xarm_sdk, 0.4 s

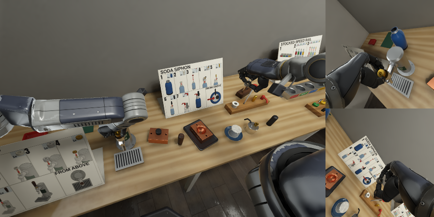R 421 -459 376, 27 -20 -94, 94 27 21, 9, tips 17 29 106, 18 62 108, 6 45 64, -10 42 58, -22 41 52. L 450 55 235, 1 0 -100, -60 -80 -1, 21, tips 13 -27 125, 24 -63 126, 7 -63 126, -10 -42 56, -22 -42 51. Base. Head -17 49. Camera 107 -26 726, 63 -20 -75, -30 -95 0
right.set_servo_cartesian([420.6, -458.5, 376.1, 167.4, 15.3, 102.8])
right.set_gripper_position(78)
right.move_thumb(17.1, 29.4, 105.9)
right.move_index(17.9, 61.7, 107.6)
right.move_middle(6.4, 44.7, 64.1)
right.move_ring(-9.9, 42.4, 57.6)
right.move_little(-21.6, 41.5, 51.7)
left.set_servo_cartesian([450.4, 54.9, 235.0, -179.7, -0.3, -36.8])
left.set_gripper_position(187)
left.move_thumb(13.3, -26.7, 124.6)
left.move_index(24.5, -62.5, 125.6)
left.move_middle(6.6, -63.0, 125.6)
left.move_ring(-10.3, -42.2, 56.3)
left.move_little(-21.9, -41.9, 50.8)
base.move(0.0, 0.0, 0.0)
head.move(-17.3, 48.7)

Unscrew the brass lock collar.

right.set_servo_cartesian([420.9, -458.1, 376.4, 167.4, 15.3, 102.8])
right.set_gripper_position(47)
right.move_thumb(16.9, 30.9, 105.5)
right.move_index(18.5, 57.0, 105.7)
right.move_ring(-10.0, 42.1, 57.5)
right.move_little(-21.0, 40.6, 52.3)
left.set_servo_cartesian([450.5, 54.1, 235.4, -179.9, 0.2, -36.3])
left.set_gripper_position(311)
left.move_thumb(14.7, -20.9, 124.5)
left.move_index(24.4, -71.7, 125.4)
left.move_middle(6.6, -71.7, 125.5)
left.move_ring(-10.2, -41.5, 59.3)
left.move_little(-21.9, -39.9, 54.7)
base.move(0.1, 0.0, 0.0)
head.move(-17.2, 48.6)
